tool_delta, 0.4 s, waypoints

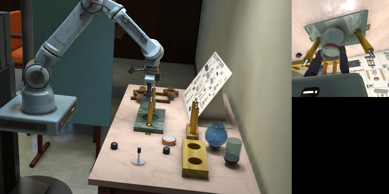R 57 561 1596, 0 100 0, 9 0 100, 44. Camera 702, 3 35 94, 100 -7 0

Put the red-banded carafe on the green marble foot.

R483505524500500501491
